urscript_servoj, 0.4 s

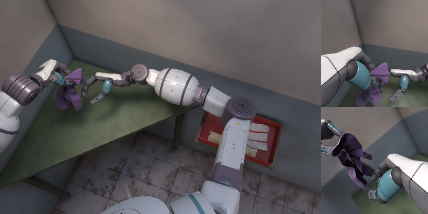R joints 91 46 -75 91 142 -36 5, 747 -8 209, -42 85 -32, 90 44 0, 33, tips 21 31 153, 30 85 154, 6 85 154. L joints 107 42 -65 107 68 -72 67, 765 33 351, -3 -42 -91, -100 8 0, 1, tips 23 -52 150, 30 -73 154, 6 -73 153. Torso joints 452. Base. Camera 111 -87 1286, 40 -16 -90, -38 -92 0
servoj([1.5938, 0.8039, -1.3140, 1.5956, 2.4724, -0.6229, 0.0823]) # right
rq_move(184) # right
set_thumb([0.021, 0.031, 0.153]) # right
set_index([0.030, 0.085, 0.154]) # right
set_middle([0.006, 0.085, 0.154]) # right
servoj([1.8740, 0.7384, -1.1377, 1.8744, 1.1919, -1.2545, 1.1745]) # left
rq_move(253) # left
set_thumb([0.023, -0.052, 0.150]) # left
set_index([0.030, -0.073, 0.154]) # left
set_middle([0.006, -0.073, 0.153]) # left
set_torso([0.452])
set_base([0.000, 0.000, 0.0000])

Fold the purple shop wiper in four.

servoj([1.5929, 0.8029, -1.3165, 1.6020, 2.4684, -0.6154, 0.0858]) # right
rq_move(183) # right
set_thumb([0.021, 0.032, 0.153]) # right
rq_move(255) # left
set_thumb([0.025, -0.069, 0.143]) # left
set_index([0.029, -0.058, 0.148]) # left
set_middle([0.007, -0.067, 0.150]) # left
